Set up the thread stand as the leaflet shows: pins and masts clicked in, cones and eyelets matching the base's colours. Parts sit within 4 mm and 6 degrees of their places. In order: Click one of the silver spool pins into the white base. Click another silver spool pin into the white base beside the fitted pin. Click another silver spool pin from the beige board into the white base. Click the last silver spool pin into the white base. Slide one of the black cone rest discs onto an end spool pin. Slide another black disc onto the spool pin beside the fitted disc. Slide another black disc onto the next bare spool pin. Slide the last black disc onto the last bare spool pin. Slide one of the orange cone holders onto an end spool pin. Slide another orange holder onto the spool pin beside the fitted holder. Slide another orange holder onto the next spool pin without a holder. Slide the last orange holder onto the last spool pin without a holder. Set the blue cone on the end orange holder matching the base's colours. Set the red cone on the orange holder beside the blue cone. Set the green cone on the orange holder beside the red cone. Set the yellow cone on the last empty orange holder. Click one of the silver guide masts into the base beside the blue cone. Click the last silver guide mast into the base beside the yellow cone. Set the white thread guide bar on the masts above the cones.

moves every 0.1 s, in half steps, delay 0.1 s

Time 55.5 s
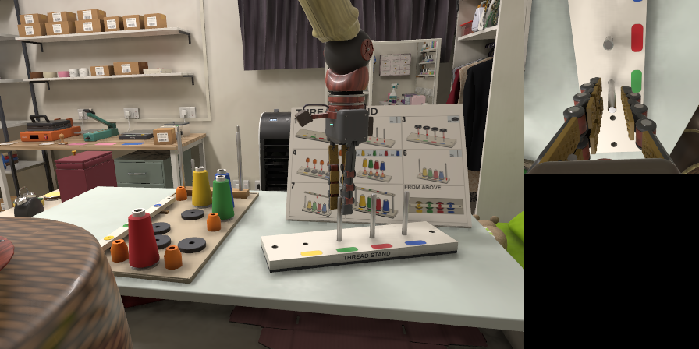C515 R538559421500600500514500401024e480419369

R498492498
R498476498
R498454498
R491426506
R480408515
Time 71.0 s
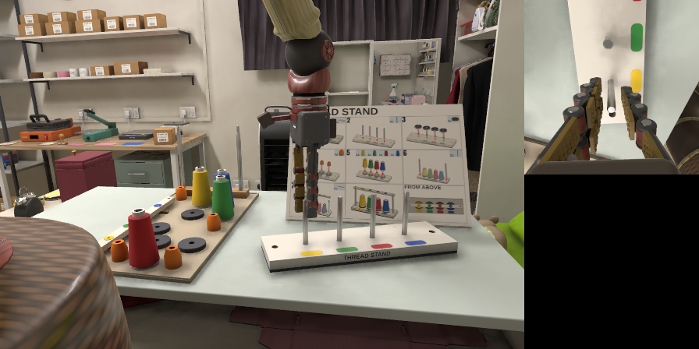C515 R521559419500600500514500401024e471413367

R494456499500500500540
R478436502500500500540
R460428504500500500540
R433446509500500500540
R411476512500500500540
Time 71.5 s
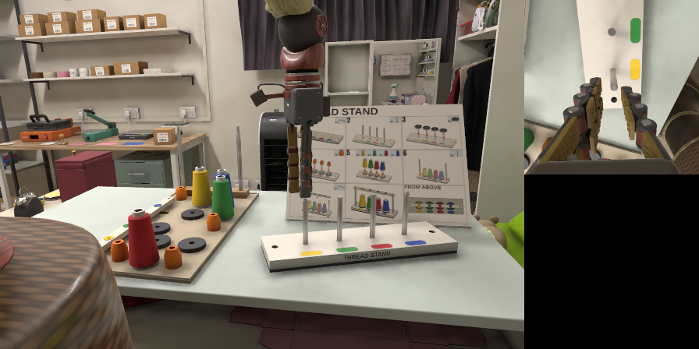C515 R517548419500600500514500401024e464406363

R399504514498500500540
R397520515498500502540
R397526515500500502500
R397528515
R397526513
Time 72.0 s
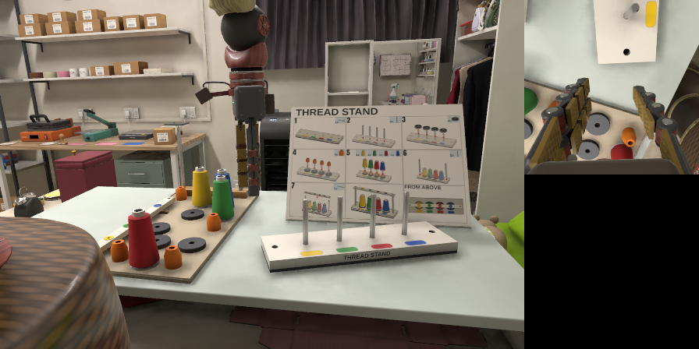C515 R491549424501600500514499401058e452402364

R399528512
R405542511
R417554511
R444562507
R472558502
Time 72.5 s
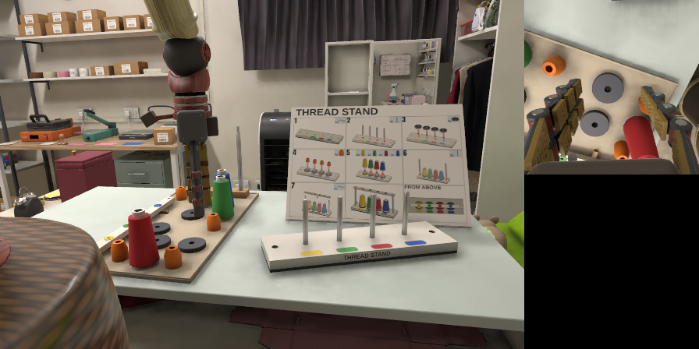C515 R465560428501600500513499401072e442405371

R490542500
R498524498
R502508498
hold
hold
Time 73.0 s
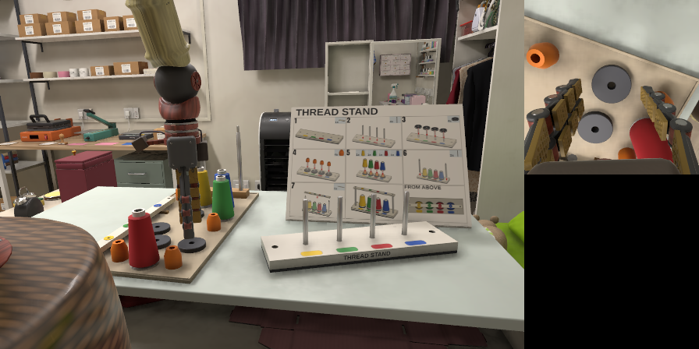C515 R461570428500600500514500401072e443411377

R500496500
hold
hold
R502498498
hold
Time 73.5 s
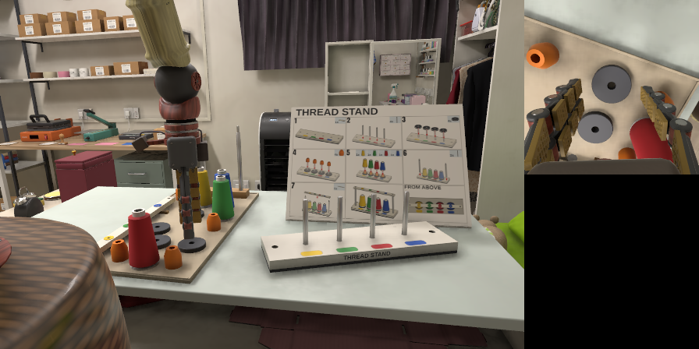C515 R461570428500600500514500401072e443411377

hold
hold
R502514498
R502530498
R500538498
R500532498
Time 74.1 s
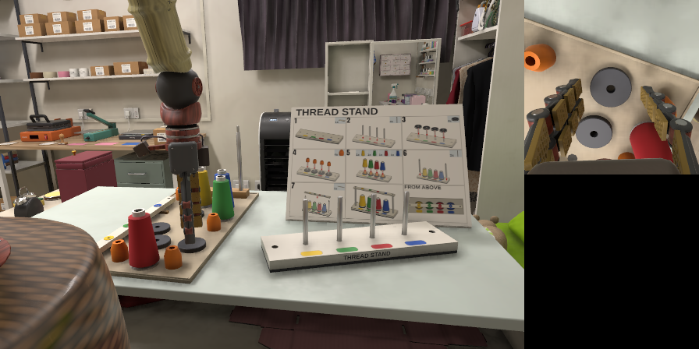C515 R461573428500600500514500401072e444413379

R500516498
hold
hold
R500498498500500500480
hold
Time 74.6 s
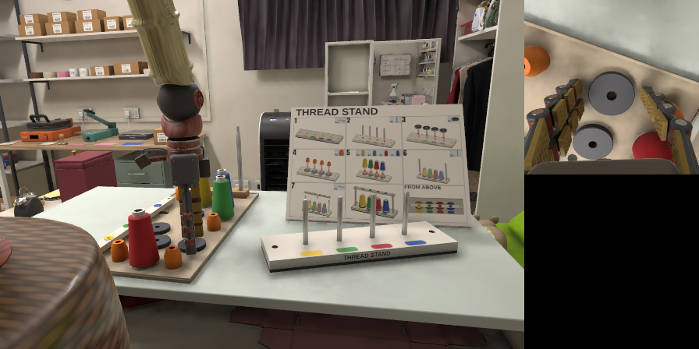C515 R461578428500600500514500401072e445416382

hold
hold
hold
hold
hold
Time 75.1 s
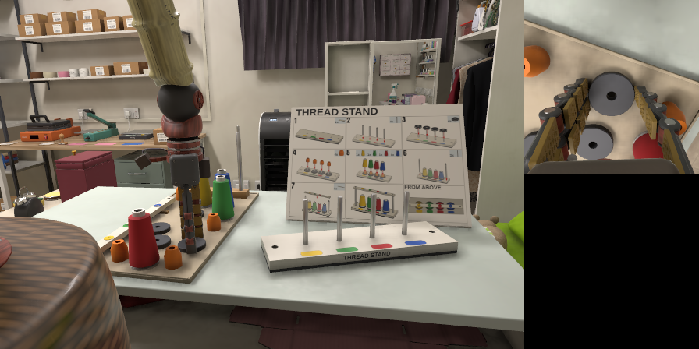C515 R461578429500600500514500401057e445417382

hold
R502498498500500500495
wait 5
R502478498
R508458499
R533448505
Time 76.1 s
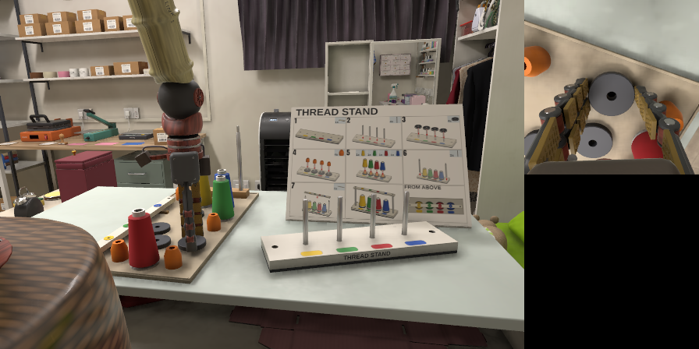C515 R462576429500600500514500401056e445416381

R560452509
R585460515
R598466519
R602470518
R604468520
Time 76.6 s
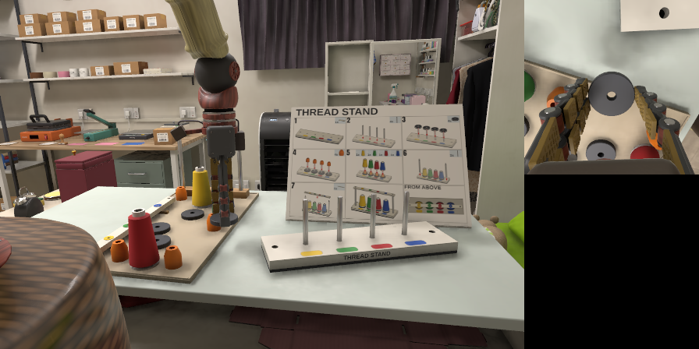C515 R481565432499600500513500401056e452412377

R604468518
R602468518
R602468516
R602468514
R602468514
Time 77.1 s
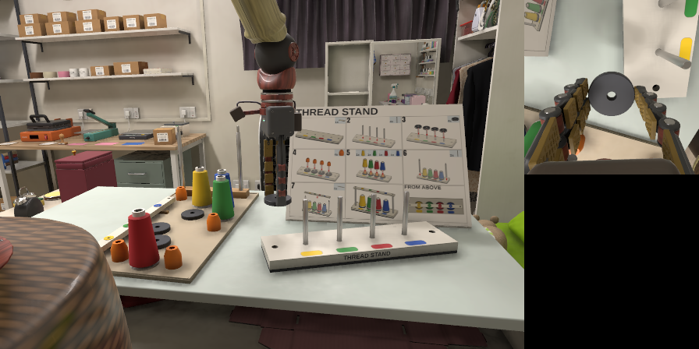C515 R510557437499600499513500401056e464415376

R601468512
R601468508502500498500
R602468502
R603468496
R601468488
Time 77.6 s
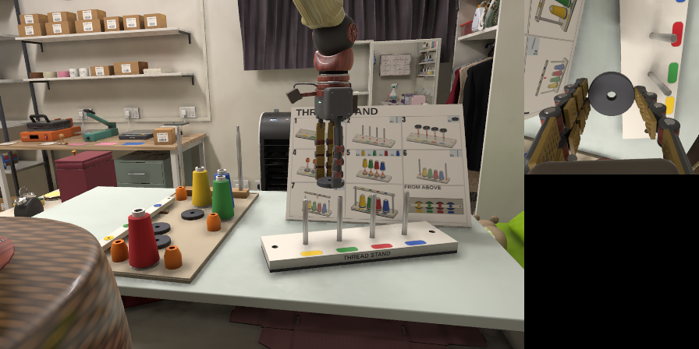C515 R538550439499600500513500401056e477420376

R597468474
R593468463
R585472452
R575480449
R556502459
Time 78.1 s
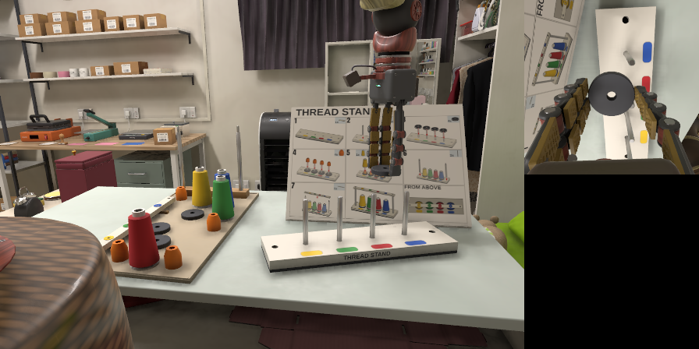C515 R564543430500600500513500401056e489426372

R536520474
R514528488
R503518495
R497506496
R495498497
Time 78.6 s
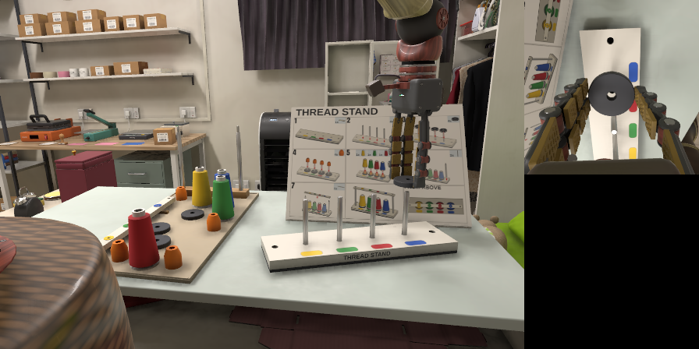C515 R571548426500600500513500401056e495430370

hold
hold
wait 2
R496496499
R494496499
hold
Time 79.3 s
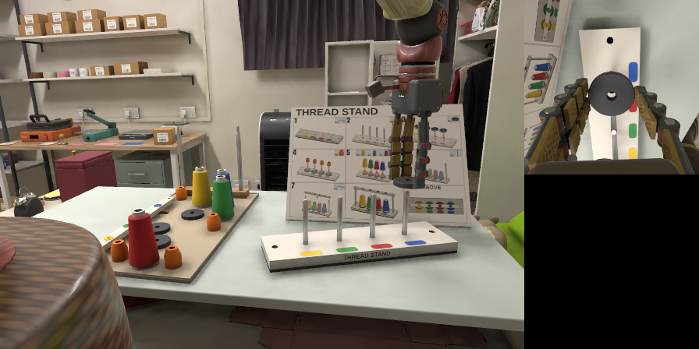C515 R571548426500600500513500401056e495430370

hold
hold
R497504496
R497514494
R497520496
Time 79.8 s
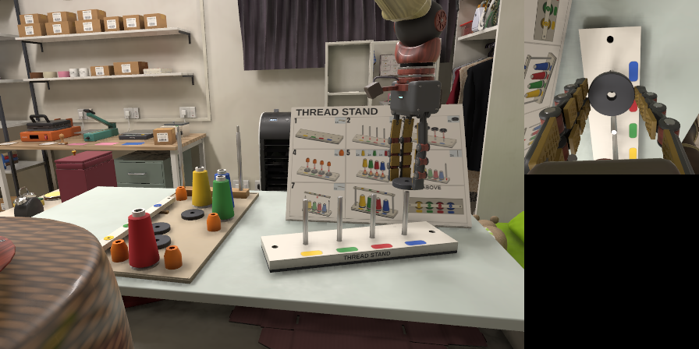C515 R571549425500600500513500401056e495431370

R498522498
R498534498
R496548499
R498560498
R498564498
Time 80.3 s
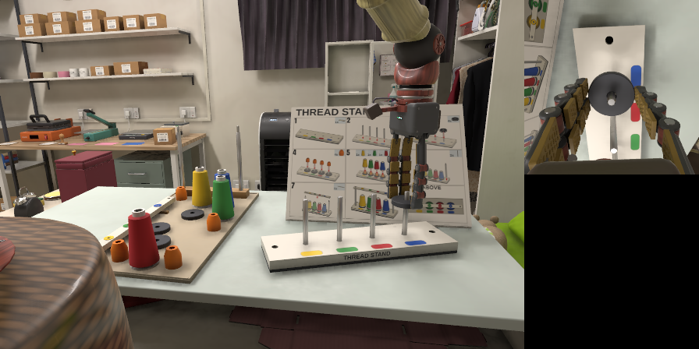C515 R571559426500600500513500401056e497435372

R497556496
R498540498
R498526498
R497522496
R498512498
